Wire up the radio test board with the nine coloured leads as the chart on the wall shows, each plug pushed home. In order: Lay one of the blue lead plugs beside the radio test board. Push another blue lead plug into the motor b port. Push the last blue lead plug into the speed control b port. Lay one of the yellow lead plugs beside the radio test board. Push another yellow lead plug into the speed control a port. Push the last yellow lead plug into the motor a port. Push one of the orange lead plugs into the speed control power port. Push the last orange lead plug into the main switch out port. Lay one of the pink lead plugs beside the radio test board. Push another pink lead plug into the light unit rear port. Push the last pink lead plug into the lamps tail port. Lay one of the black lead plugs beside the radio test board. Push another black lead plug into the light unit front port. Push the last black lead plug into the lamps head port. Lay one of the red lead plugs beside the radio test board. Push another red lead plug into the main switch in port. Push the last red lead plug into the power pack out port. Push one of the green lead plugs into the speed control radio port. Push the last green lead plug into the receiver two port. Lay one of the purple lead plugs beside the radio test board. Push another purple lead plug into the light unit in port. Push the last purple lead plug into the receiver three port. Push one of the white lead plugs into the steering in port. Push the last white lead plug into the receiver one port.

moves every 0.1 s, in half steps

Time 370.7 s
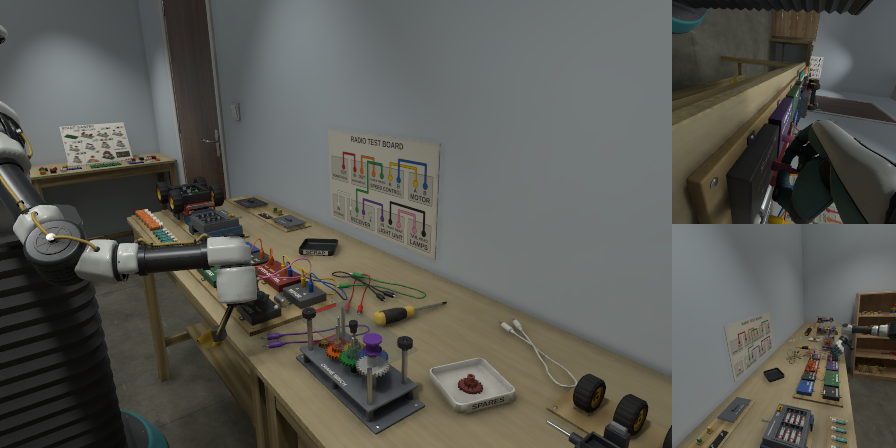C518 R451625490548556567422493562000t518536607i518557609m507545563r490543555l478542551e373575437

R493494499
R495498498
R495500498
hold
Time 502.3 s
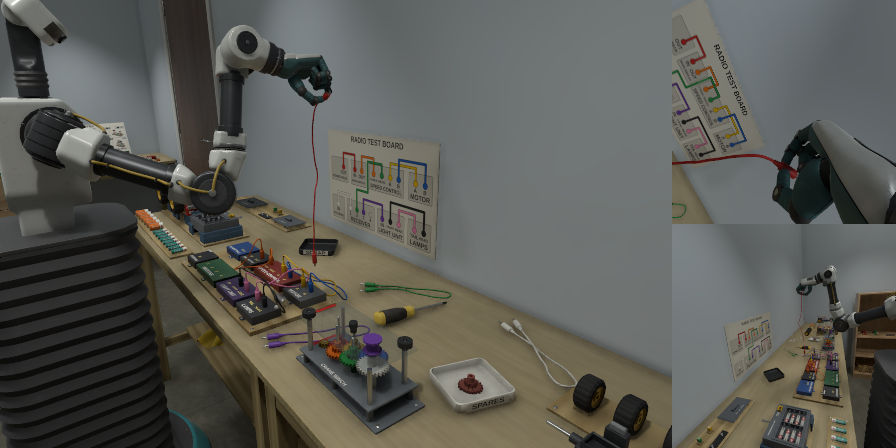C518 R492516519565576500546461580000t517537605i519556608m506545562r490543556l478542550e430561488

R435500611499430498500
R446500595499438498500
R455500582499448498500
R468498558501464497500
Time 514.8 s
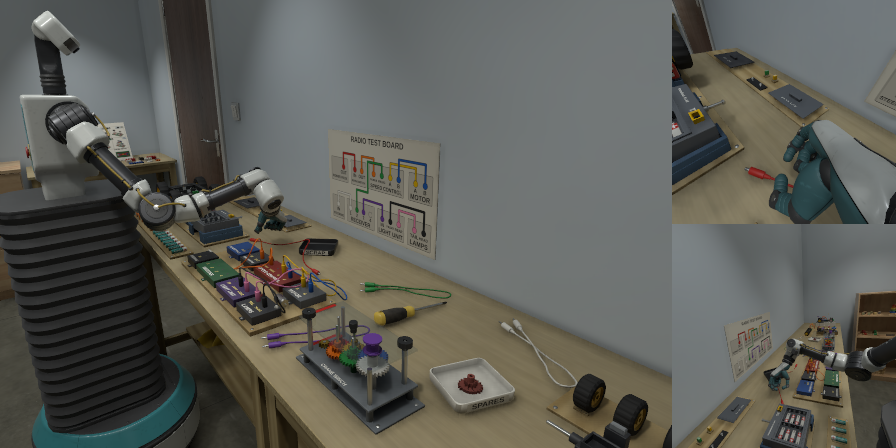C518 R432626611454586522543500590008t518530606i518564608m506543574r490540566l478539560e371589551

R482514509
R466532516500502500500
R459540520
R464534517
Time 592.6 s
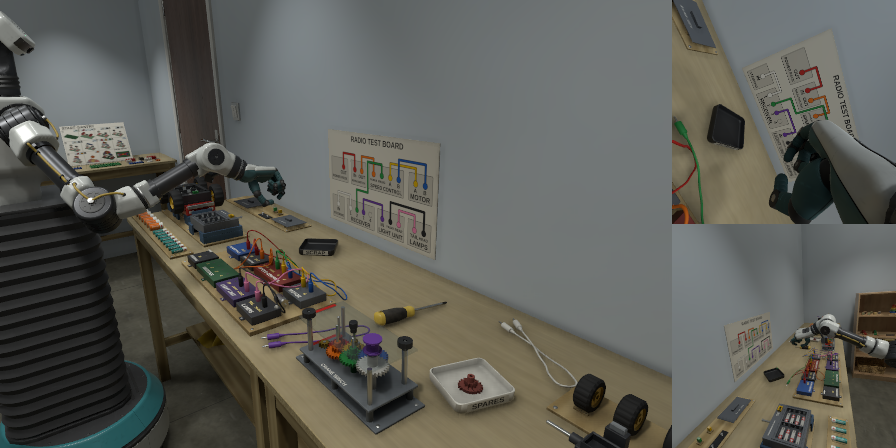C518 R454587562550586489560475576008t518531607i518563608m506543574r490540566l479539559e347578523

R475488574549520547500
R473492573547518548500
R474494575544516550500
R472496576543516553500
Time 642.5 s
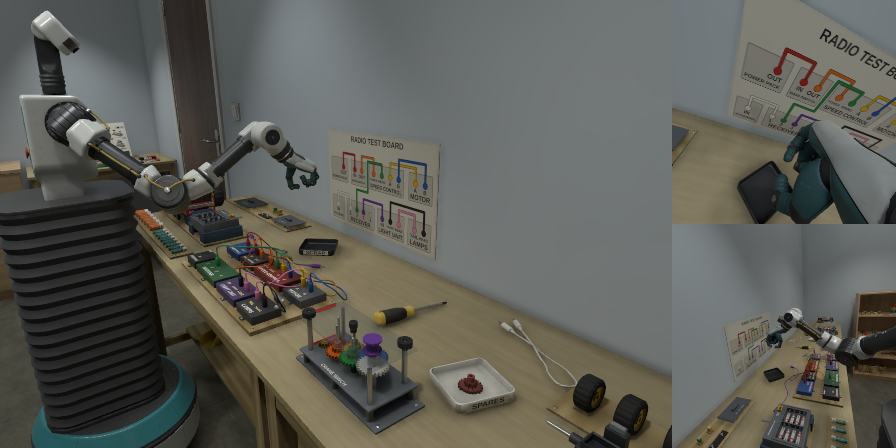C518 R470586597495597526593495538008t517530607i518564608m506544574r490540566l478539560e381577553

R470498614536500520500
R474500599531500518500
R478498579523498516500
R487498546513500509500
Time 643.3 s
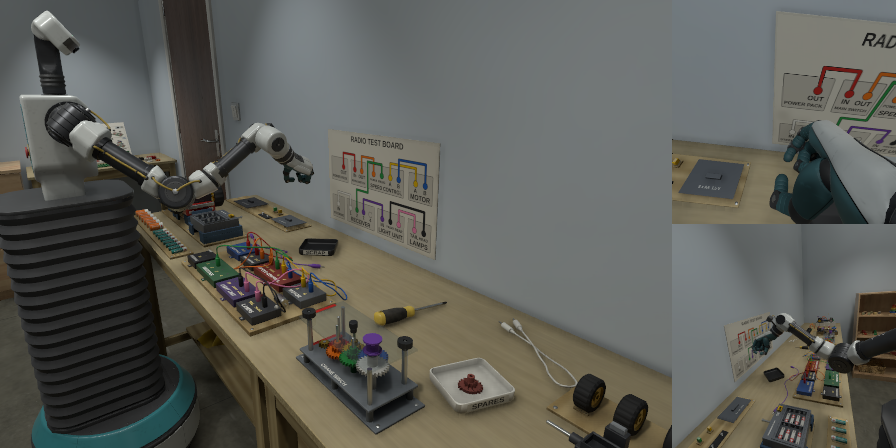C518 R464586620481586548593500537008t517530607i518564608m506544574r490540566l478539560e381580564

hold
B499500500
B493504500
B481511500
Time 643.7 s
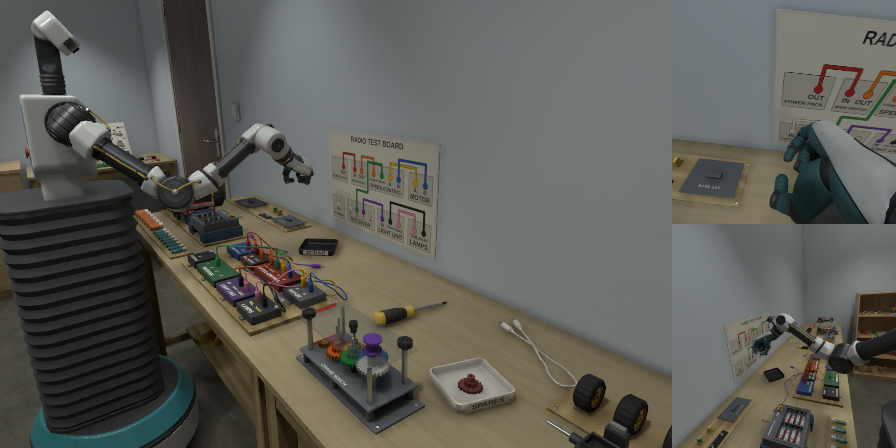C518 R463587620481586548593500537008t517530607i518564608m506544574r490540566l478539560e380580564

B467519501
B456525501
B449528501
B448528501
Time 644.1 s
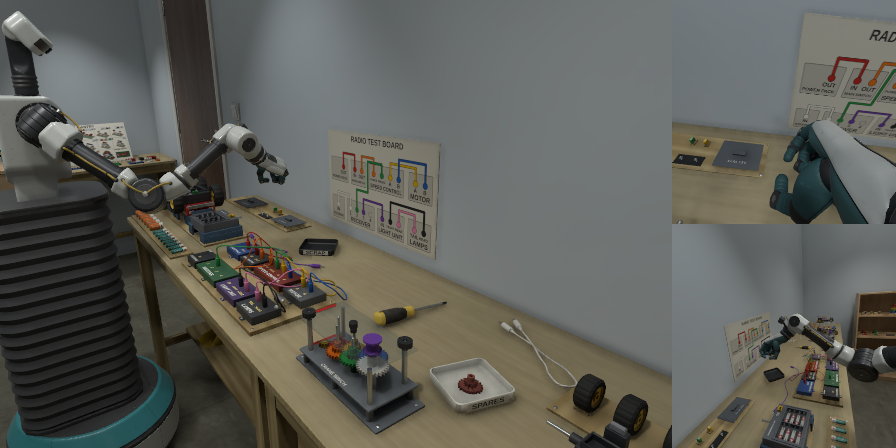C518 R439585618481586548593499538008t517530607i518564608m506544574r490540566l478539560e360580562

B453525501
B462521501
B474515500
B488507500
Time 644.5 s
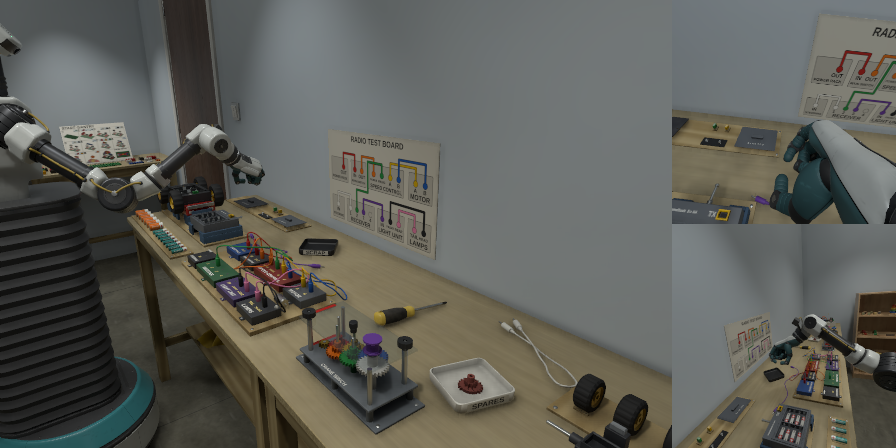C518 R422585616481586548593499538008t517530607i518564608m506544574r490540566l478539560e342579561

hold
hold
hold
hold
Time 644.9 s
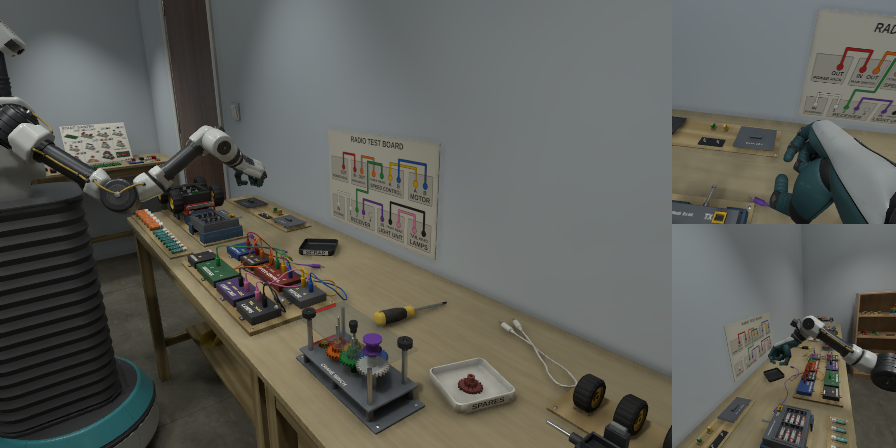C518 R425587616480586548593500538008t517530607i518564608m506544574r490540566l478539560e341579560

hold
hold
hold
hold
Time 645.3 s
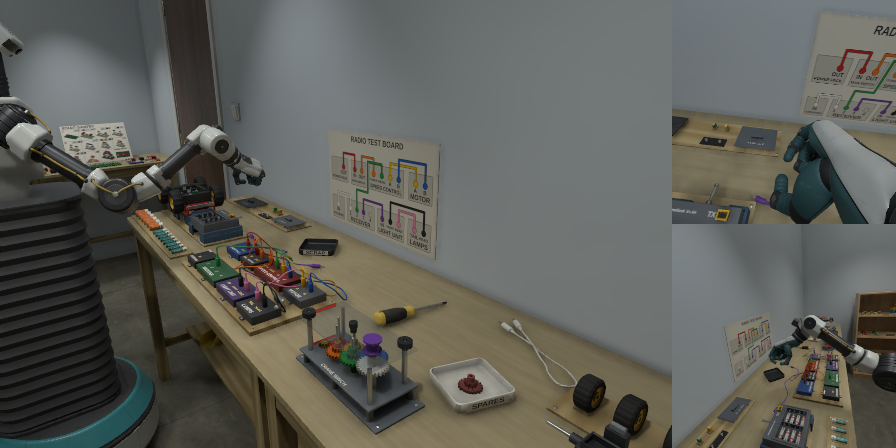C518 R423586616481586548593500538008t517530607i518564608m506544574r490540566l478539560e341580560

hold
hold
R496522500
R496552500
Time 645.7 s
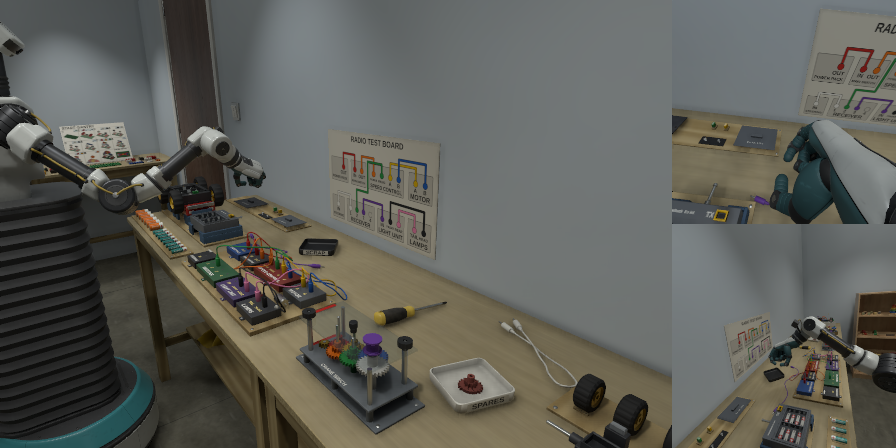C518 R423589616481586548593500538008t517530607i518564608m506544574r490540566l478539560e341580560

R497582499501498502500
R499592498
R497600499502500499500
R496600500
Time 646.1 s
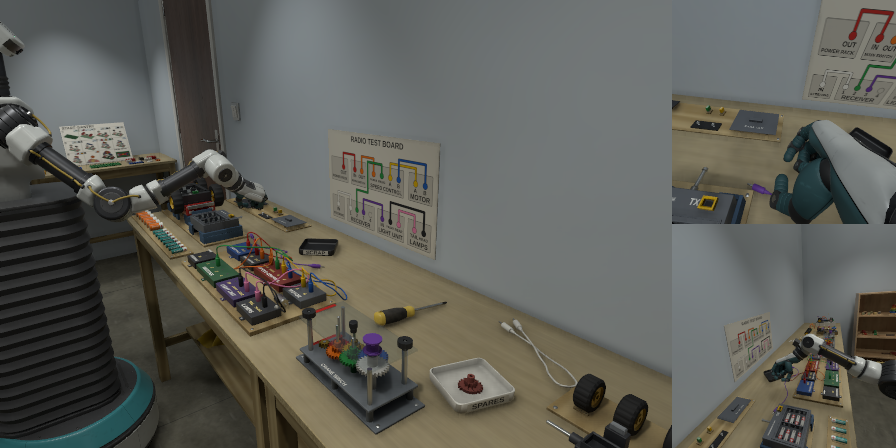C518 R424609616480585548592500539008t517530607i518564608m506544574r490540566l478539560e337585559

R496588500
R497576499
R497558499497502499500
R496544502
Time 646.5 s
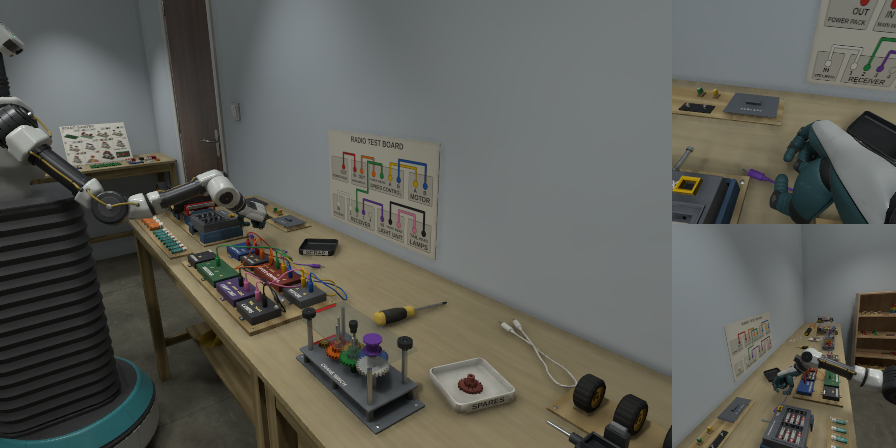C518 R424624616480586548592500538008t517530607i518564608m506544574r490540566l478539560e333588560

R496522502
hold
R497496499
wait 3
R492514520500502500500
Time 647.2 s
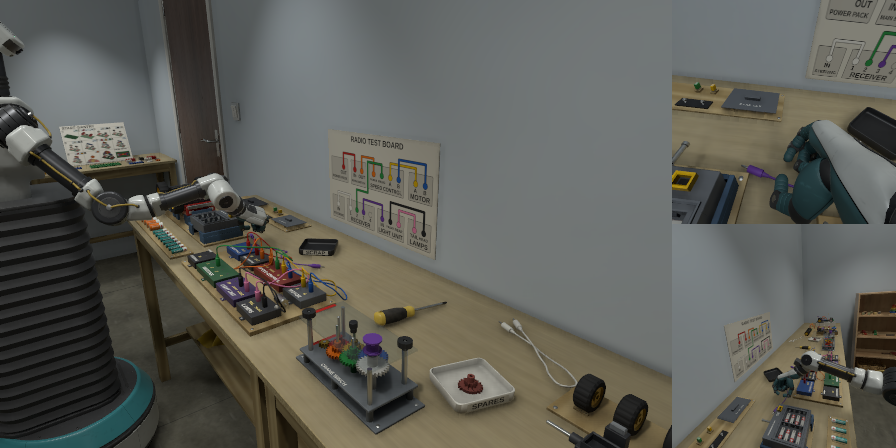C518 R424626616481586548593500538008t517530607i518564608m506544574r490540566l478539560e333589561

R485532538500504500500
R481540549500504500500
R486534540
R490528525500502500500
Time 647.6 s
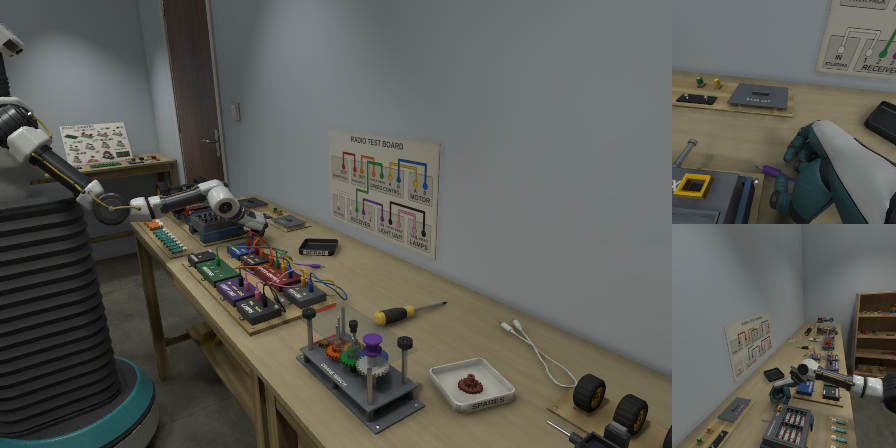C518 R421633624481586548593500536008t517530607i518564608m506544574r490540566l478539560e330591568

R494522510
R495514504
R496506506
R496498506
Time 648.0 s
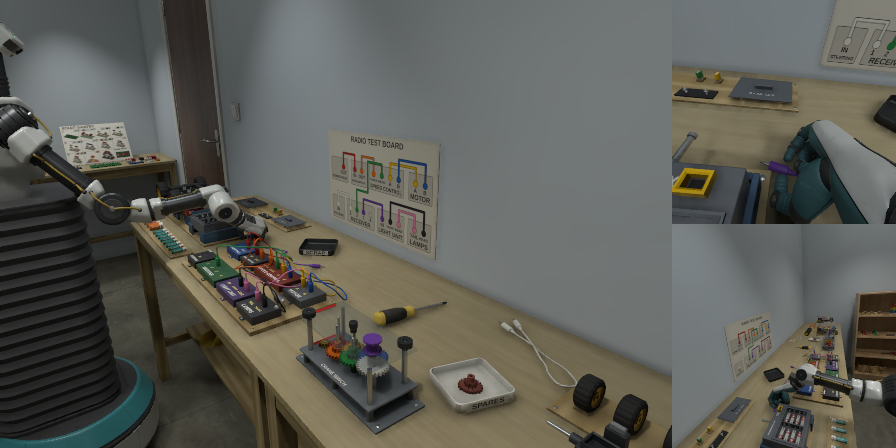C518 R421637626481586548594500535008t517530607i518564608m506544574r490540566l478539560e330591570

hold
hold
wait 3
R497494499
hold
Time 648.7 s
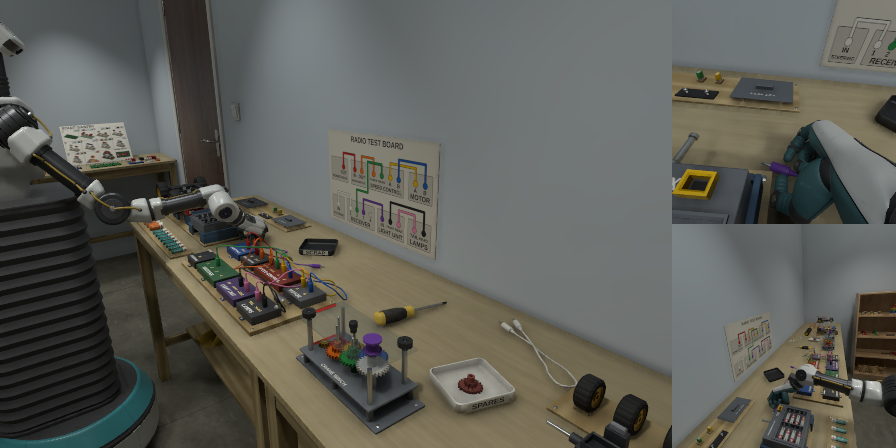C518 R420637626482586548594500535008t517530607i518564608m506544574r490540566l478539560e330591570

hold
hold
R497500499t501504500i501495500
R497504499
Ri500495500
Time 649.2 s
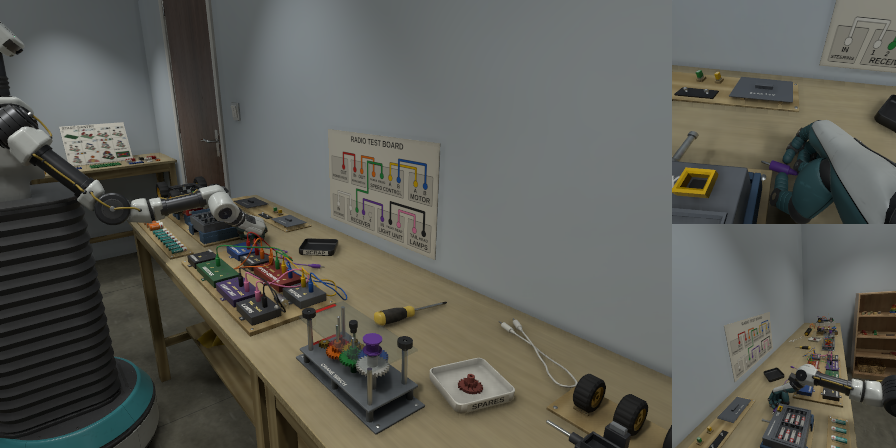C518 R420638626482586548594500535004t518533607i518560608m506544574r490540566l478539560e330591570

Rt499502500i500495500
Rt499499500i500499500
R496500502t500507495i502491495m500500499r500500499l501500499
Rt502517489i504484488m500500497r500500497l501500497
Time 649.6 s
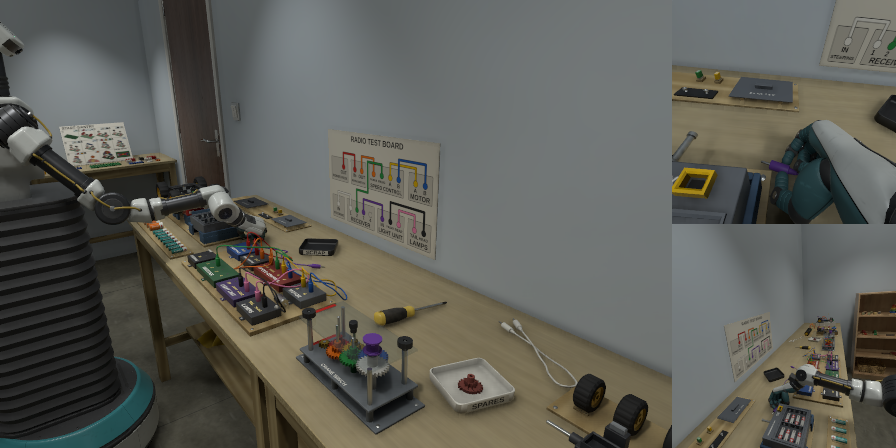C518 R421638626482586548594500535002t518533607i518558608m506544574r490540566l478539560e330591570

Rt503524484i505478483
Rt502520488i504481487m500500497r500500497l501500497
Rt501516492i503485491m500500497r500500497l501501497
R497494499t501513494i502487493m500500497
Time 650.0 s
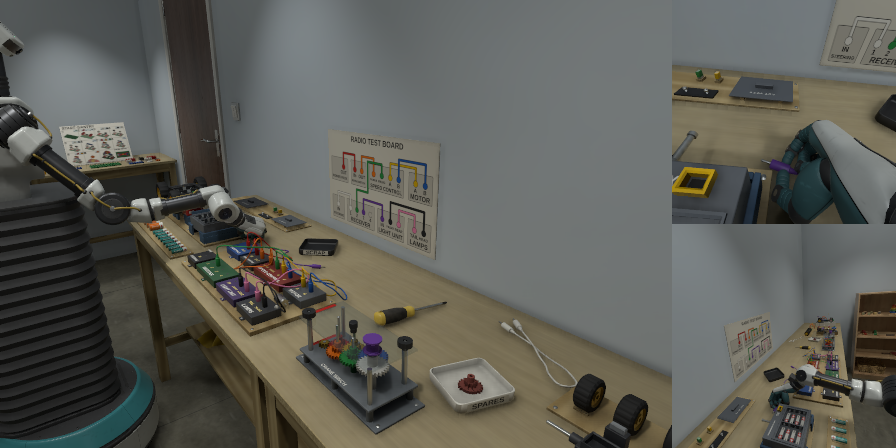C518 R421638626482586548594500535000t518536605i519556607m507544570r490540562l479539556e330591570

R498492501t502515492i503485491m500500497r500500497l500500498
R498484501m500500497l500500498
R496474502t502512493i501487492m500500497r500501497l500500498
R496464500t502510494i502489493m500500497r500501497l500501498
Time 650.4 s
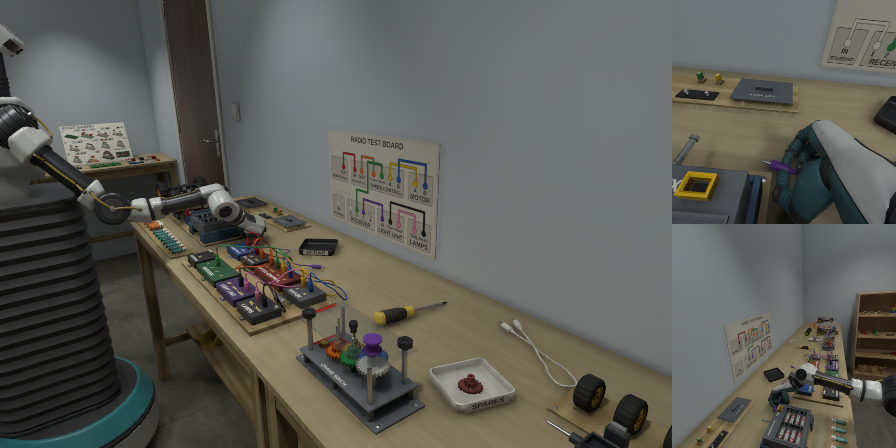C518 R420636626481586548594500535000t518536606i519556608m507544566r490540559l479540553e330591569

R497460499m500500497
R498470501i502489494m500501498r500501498l500501499
hold
hold
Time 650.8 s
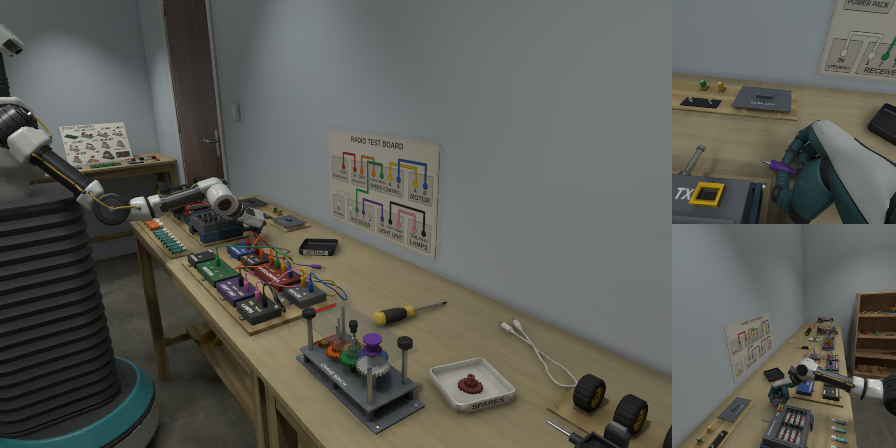C518 R420631626482586548594500535000t518535606i519556608m507545563r490542556l478541551e330591568

Rr499502499l500501500
hold
hold
R496464500505502497500
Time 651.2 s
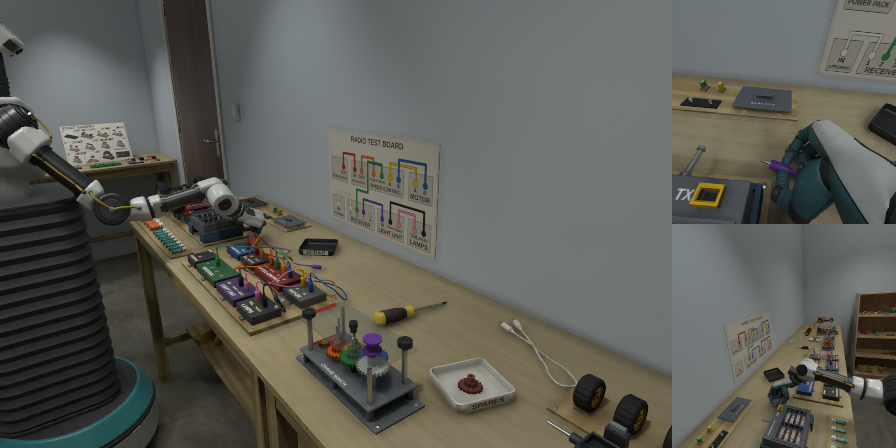C518 R420631626482586548594500535000t518535606i519556608m507545563r490543556l478542551e330591568

R496430500511504495500
R496396497514504493500
R496382495517504494500t501512494i503488493
R496368497519504493500t500510495i502489494
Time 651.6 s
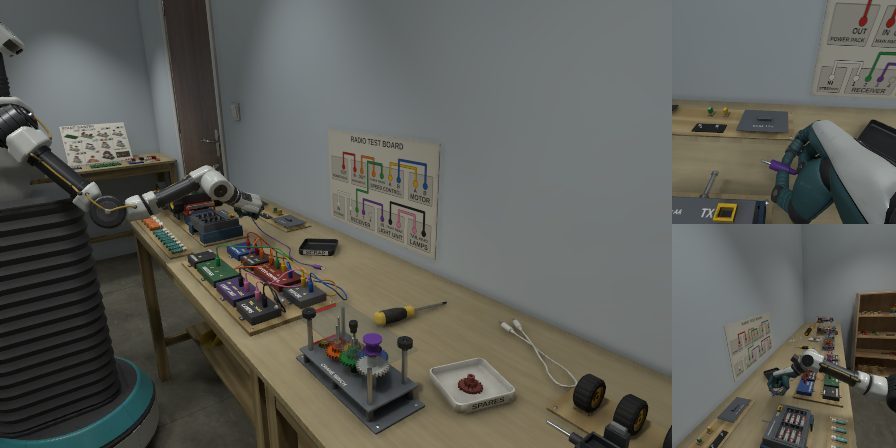C518 R420613626486581556594494532000t518535606i519556608m507545563r490543556l478542551e330592563

R495364498521502492500t501512494i503488493
R496362500521502492500t501511494
R496360500519500493500i502489493
R496360500517500494500
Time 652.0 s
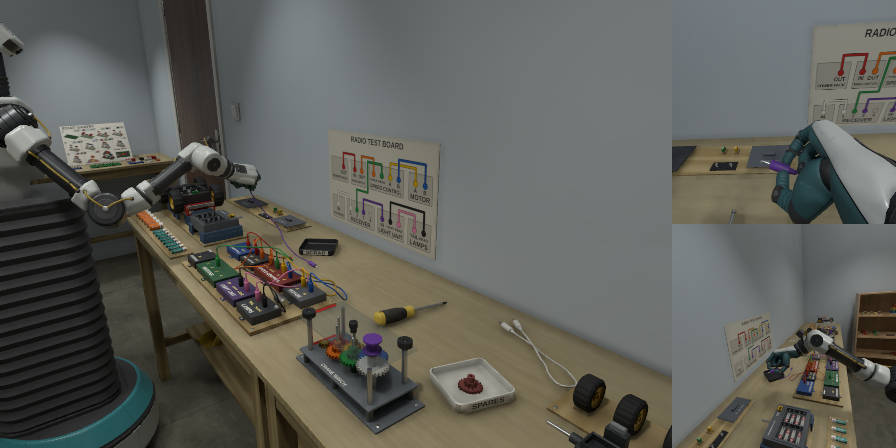C518 R420586626491574567594485529000t518535606i519556608m507545563r490543556l478542551e333588557

R496360497516498492500
R496360497516498492500
R496360500516496492500
R496360500513496494500
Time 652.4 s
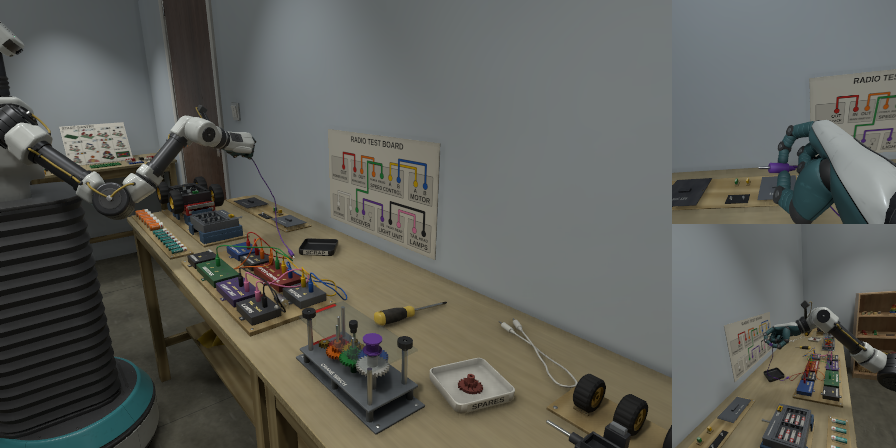C518 R420559625494566575593477528000t516535606i525555607m507545563r490543556l478542551e340580555

R496362500511496495500
R497358499511496495500t504511494
R496368500508498494500
R499396498504500494500
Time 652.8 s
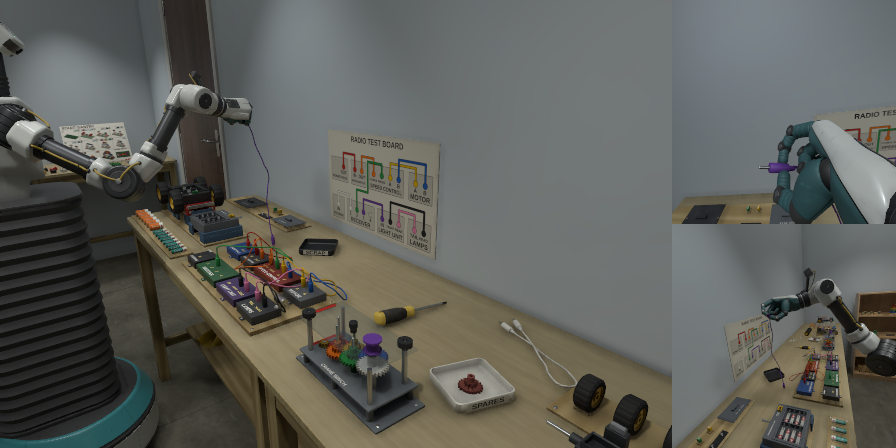C518 R420532625494561579591471529000t516535606i525555607m507545563r490543556l478542551e348568558

R504426494498506492500
R519448475487516482500t505511494
R534454459476526469500
R544462448466532461500
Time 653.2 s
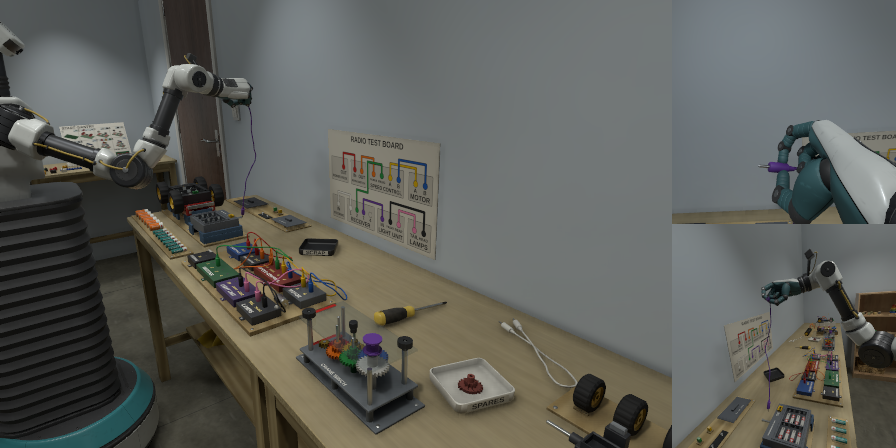C518 R425520621509567574590462523000t517535606i525555607m507545563r490543556l478542551e352561563

R547472446458534458500t505514492i497487492
R548482448452534459500t505517490i498485490
R549488450449532462500t505519488i500483488
R550490452443530465500t503521487i503482488
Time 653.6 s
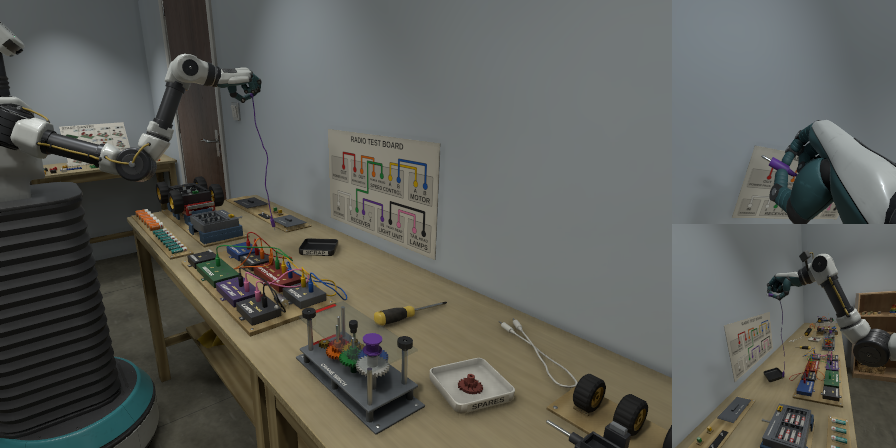C518 R435516610540577550583446517000t520535606i519556607m507545563r490543556l478542551e352558571

R549494454441528469500t503522485i505480486
R547496455435526471500t502523485i505479485
R548500457435524476500
R546500458434520478500i505479484
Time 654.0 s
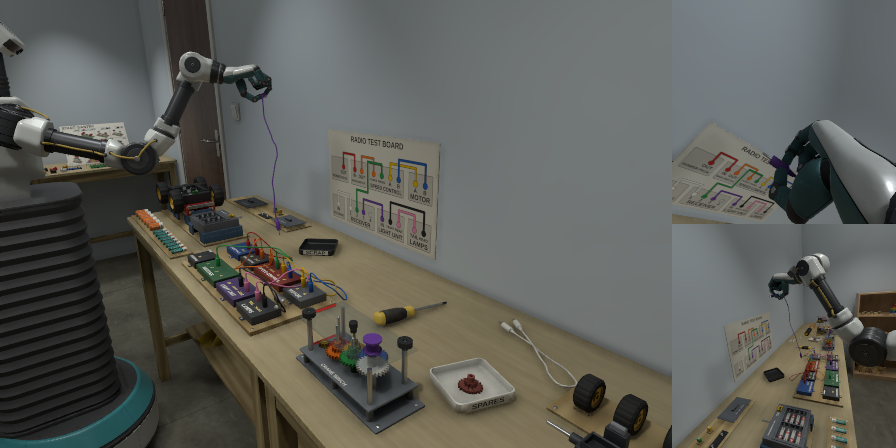C518 R448516598563578503574439529000t521536605i519556608m507545563r490543556l478542551e352555579

R547502460433518481500
R545500459431516482500
R544502461432514484500
R540500463436512486500
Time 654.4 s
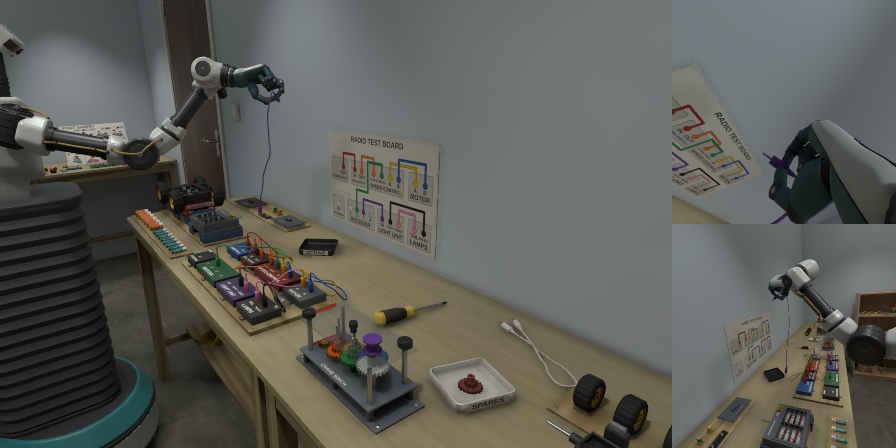C518 R458516588570561462571448548000t521536605i519556608m507545563r490543556l478542551e352552583

R537500467440512491500
R530500470448510494500
R523502478460506495500
R511498486476502496500t500519488i504481487m500501499l500500499
